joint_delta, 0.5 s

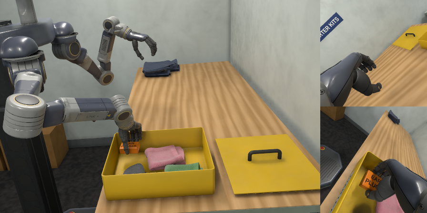R joints 66 81 -110 105 109 -50 -60, 377 -164 77, 0 0 -100, 6 100 0, 46, tips 15 15 125, 20 77 125, 4 77 125, -13 76 122, -27 91 109. L joints 61 53 -29 123 60 -99 5, 449 285 330, 33 -8 -94, -91 24 -34, 46, tips 15 -16 124, 21 -77 126, 4 -78 126, -13 -78 121, -28 -80 109. Torso joints 587. Base. Camera 561 -1159 639, -5 93 -38, 100 2 -8

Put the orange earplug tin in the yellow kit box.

R497484481488488514489485t499507499i500495500m500498499r500498500l500500500 L501498500501499501499501t500500500i500501500m500500500r500500500l500500500 B500500500
